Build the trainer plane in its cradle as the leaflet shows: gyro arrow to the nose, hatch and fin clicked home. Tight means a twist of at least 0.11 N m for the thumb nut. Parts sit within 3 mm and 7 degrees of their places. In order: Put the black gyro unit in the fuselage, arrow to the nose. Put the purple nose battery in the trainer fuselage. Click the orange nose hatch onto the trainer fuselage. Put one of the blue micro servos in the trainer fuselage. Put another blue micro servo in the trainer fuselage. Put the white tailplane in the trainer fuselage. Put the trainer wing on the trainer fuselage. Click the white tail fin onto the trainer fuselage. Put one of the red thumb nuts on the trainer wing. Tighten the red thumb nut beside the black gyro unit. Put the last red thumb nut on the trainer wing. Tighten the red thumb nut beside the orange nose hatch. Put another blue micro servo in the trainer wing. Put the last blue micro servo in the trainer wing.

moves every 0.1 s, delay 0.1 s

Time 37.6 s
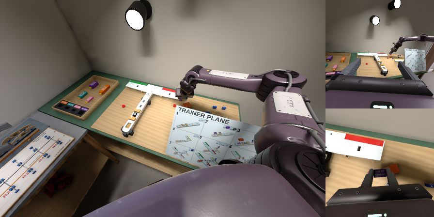C551 R534641388501589547600499500036e594557316 L376583290566507575575489435110e386577179 E480550

R450490479498483501500
R451490477499483500500e480494511
R451489476499482500500
R452489476499482500500
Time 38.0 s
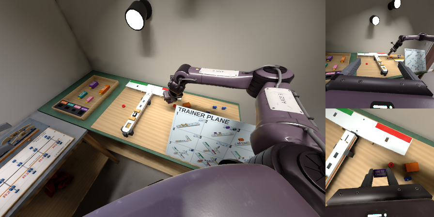C551 R511637379488590542596500526036e587555320 L376583290566507575575489435110e386577179 E480550

R453490474500483500500
R454490474501483501500 L502499499
R454489473501482501500
R454488472501482501500
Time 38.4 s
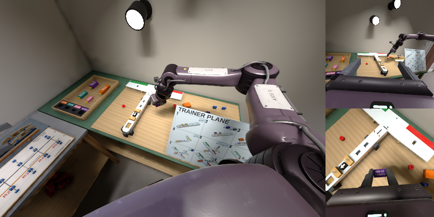C551 R490632368477590538586500551036e578554324 L376583290566507575575489435110e386577179 E480550

R454489471501483501500
R455490471502483502500e475496507
R455492470502482503500e475495505
R456495468502482503500e474499503
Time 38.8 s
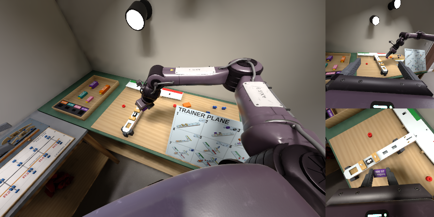C551 R467628354464588532566500575036e565553328 L377584290566507575575489435110e386577179 E480550

R459502467502482503500
R461511468502482504500
R469521473501484504500
R481529482501486503500
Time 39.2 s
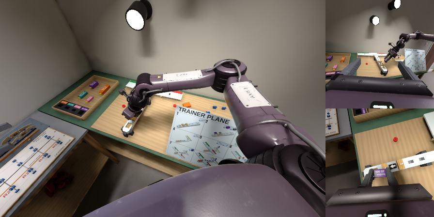C550 R450633340453585523544500590036e556556328 L377584290566507575575489435110e386577180 E480550

R492529491501489503500
R498522496501493502500
R501514499500497501500
R501507499
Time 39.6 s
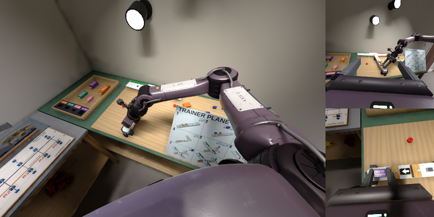C551 R447643338449584518534501594036e555562328 L377583290566507575575489435110e386577179 E480550

R501503499
R502501499
hold
R502500500
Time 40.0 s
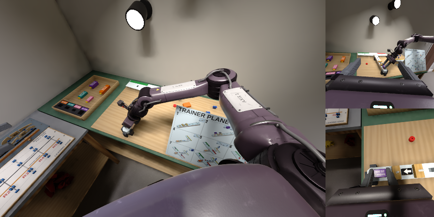C551 R447644338449584518534501594036e555563328 L377584290566507575575489435110e386577180 E480550

hold
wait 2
R501499499501500500500
hold
hold
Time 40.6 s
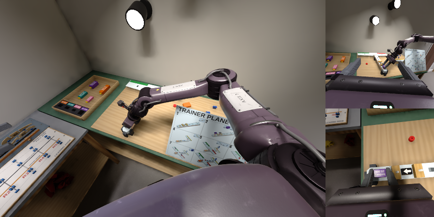C551 R447644338449584518534500594036e555563328 L377584290566507575575489435110e386577179 E480550

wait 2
R502499500
hold
R502499499
hold
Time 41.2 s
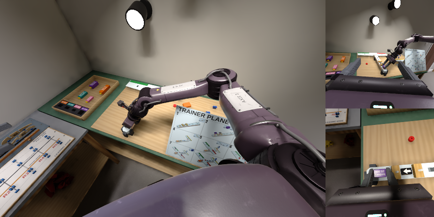C551 R447644338449584518534500594036e555563328 L377583290566507575575489435110e386577180 E480550

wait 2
R501500499
R502501499
R502501499
R501501499
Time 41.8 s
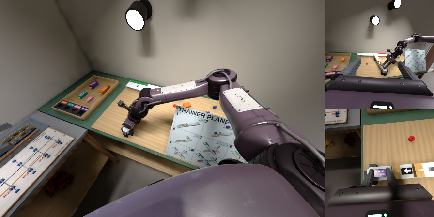C551 R447645338449584518534500594036e555563328 L377584290566507575575489435110e386577180 E480550

R501502499
R501502499
R501501499
R501502500
R501504500
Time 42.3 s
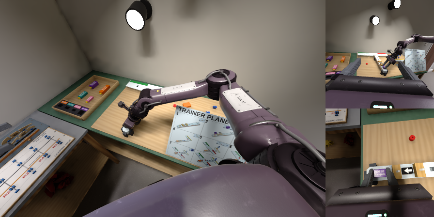C550 R447645337449584518534500594036e555563328 L377583290566507575575489435110e386577180 E480550

R501506500
R501499500
hold
R501499500
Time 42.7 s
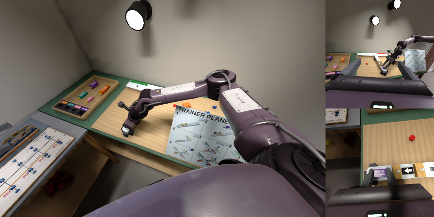C550 R447645338449584518533500594036e555563328 L377584290566507575575489435110e386577180 E480550

hold
hold
hold
hold
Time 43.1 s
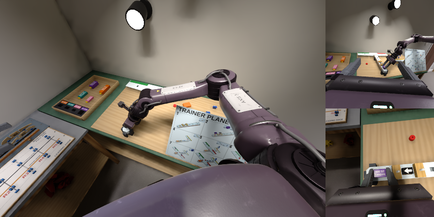C551 R447646338449584518534500594036e555563328 L377583290566507575575489435110e386577180 E480550

R501498499
R501498499500500501500
R501497500
R502498500501500501500
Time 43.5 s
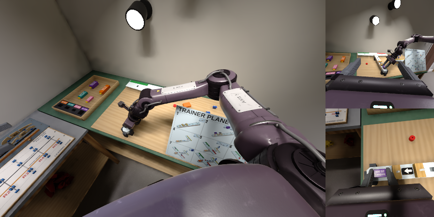C551 R447645337448584518534500594036e555563328 L377584290566507575575489435110e386577179 E480550

R501499500501500501500
R501501499
R501501499
R501502499
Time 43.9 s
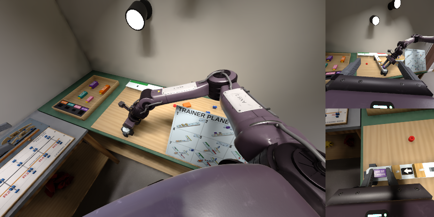C551 R447645338448583519534500594036e556564328 L377583290566507575575489435110e386577179 E480550

R502502499
R502502499
R501503500
R501504500
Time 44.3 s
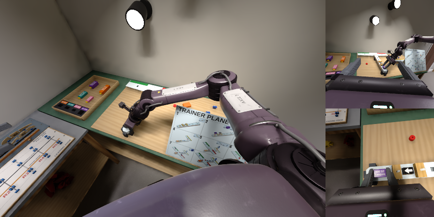C551 R447647338448583519534500594036e556564327 L377583290566507575575489435110e386577180 E480550

R501504499
hold
R502501499
hold
